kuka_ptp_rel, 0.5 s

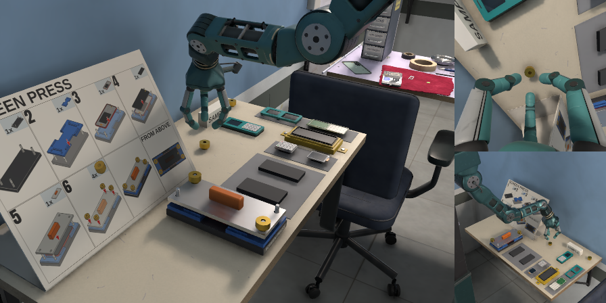R joints 10 29 58 -34 -64 -121, 563 -146 917, -1 0 -100, -49 87 0, 37, tips 0 -27 153, 23 14 152, -23 13 152. Torso joints 839. Base. Camera 118 741 1392, 35 -80 -49, -91 -41 3

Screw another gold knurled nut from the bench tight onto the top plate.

PTP_REL {A1 0.33, A2 0.22, A3 -2.44, A4 0.47, A5 3.32, A6 -1.48}
GRIP(37.1)
